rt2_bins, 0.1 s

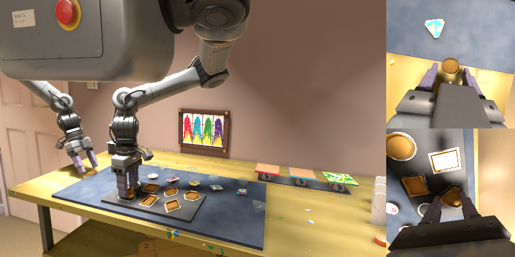R 198 71 50, 0 0 -100, -100 0 0, 46. L 318 357 39, 1 -41 -91, -100 0 -1, 60. Base. Camera -350 -341 387, 92 33 -20, 34 -94 2

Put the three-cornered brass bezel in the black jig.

0 128 128 126 128 128 128 152 128 127 125 128 128 128 92 128 128 128
